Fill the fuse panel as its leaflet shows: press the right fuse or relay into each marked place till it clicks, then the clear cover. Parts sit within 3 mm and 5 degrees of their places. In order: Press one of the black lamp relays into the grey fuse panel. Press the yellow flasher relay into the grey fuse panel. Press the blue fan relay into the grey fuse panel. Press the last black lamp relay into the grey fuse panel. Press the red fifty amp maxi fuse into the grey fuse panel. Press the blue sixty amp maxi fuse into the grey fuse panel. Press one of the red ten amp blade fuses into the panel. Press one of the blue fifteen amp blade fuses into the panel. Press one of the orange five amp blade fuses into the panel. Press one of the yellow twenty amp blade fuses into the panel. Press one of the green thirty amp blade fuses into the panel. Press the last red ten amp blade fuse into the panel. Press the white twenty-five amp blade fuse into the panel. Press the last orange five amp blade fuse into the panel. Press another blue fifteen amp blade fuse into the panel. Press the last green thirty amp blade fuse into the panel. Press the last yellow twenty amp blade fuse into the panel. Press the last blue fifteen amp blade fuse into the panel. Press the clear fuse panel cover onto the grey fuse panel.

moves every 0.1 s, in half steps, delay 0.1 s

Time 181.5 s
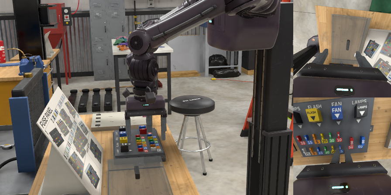C515 R497630606500600500490500599015e500541676 L495606515500600500401500490083e557500492

R488476584e503474575 L485526506500500500460
R486476593e508468582 L484530508500500500462
R487474596 L482532507
R487474596 L485534503
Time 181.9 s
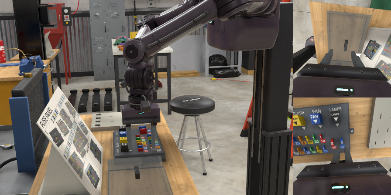C515 R494624624500600500490500599015e502535692 L492612516500600500401500490052e552503494

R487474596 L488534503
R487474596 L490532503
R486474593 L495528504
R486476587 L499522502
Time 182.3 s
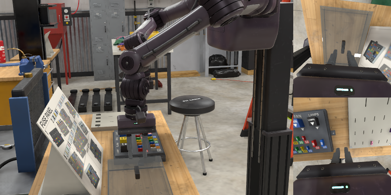C515 R491619646500600500490500599015e509528711 L489620516500600500401500489032e548507497

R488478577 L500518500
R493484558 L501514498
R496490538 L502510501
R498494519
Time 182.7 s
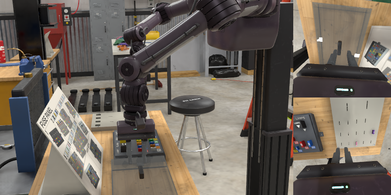C515 R489615661500600500490500599015e518522723 L488624516500600500401500489032e546510498

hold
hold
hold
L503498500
